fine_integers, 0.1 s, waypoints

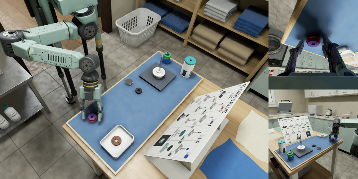R 649 -238 39, 37 -33 -87, 66 75 0, 59. Base. Camera 1074 -384 804, -44 41 -80, 64 77 5
64930,-23833,3855,9393,24697,-2470,5932,0,0,0

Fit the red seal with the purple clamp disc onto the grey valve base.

64953,-23854,3921,9392,24704,-2484,3530,-11,21,-4
